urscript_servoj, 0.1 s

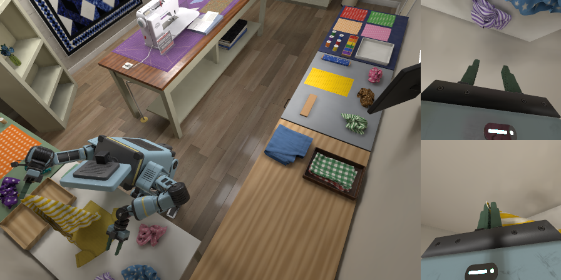R joints 159 20 -52 89 -123 89 89, 532 -70 589, 94 31 -16, 12 -73 -67, 3. L joints 27 125 29 133 66 -55 -98, 532 310 253, 86 7 -51, -8 100 1, 50. Torso joints 272. Base. Camera 435 966 1576, -47 -32 -82, -47 88 -8
servoj([2.7698, 0.3569, -0.9004, 1.5504, -2.1452, 1.5501, 1.5542]) # right
rq_move(249) # right
servoj([0.4636, 2.1803, 0.4982, 2.3269, 1.1472, -0.9541, -1.7044]) # left
rq_move(139) # left
set_torso([0.272])
set_base([0.000, 0.000, 0.0000])

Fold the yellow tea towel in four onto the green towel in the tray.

servoj([2.7689, 0.3459, -0.8866, 1.5318, -2.1713, 1.5019, 1.5657]) # right
rq_move(255) # right
